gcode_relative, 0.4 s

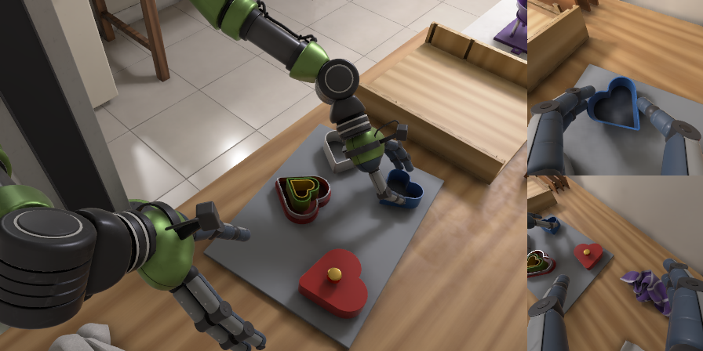R 583 -190 230, 62 34 -70, 57 -82 11, 126, tips 0 -75 146, 12 74 147, -12 74 147. L 682 220 48, 67 24 -71, 26 -96 -9, 62, tips 0 39 145, 12 -35 147, -12 -46 147. Camera 721 -383 709, -32 56 -77, 86 50 0

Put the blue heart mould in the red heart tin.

T2 G91 G1 X-1.9 Y-0.8 Z31.5 A0.0 B0.0 C-0.7 S49.0
T2 M100 (thumb) 0.0 -2.1 -0.2
T2 M100 (index) 0.0 1.5 -1.0
T2 M100 (middle) 0.0 2.6 -0.5
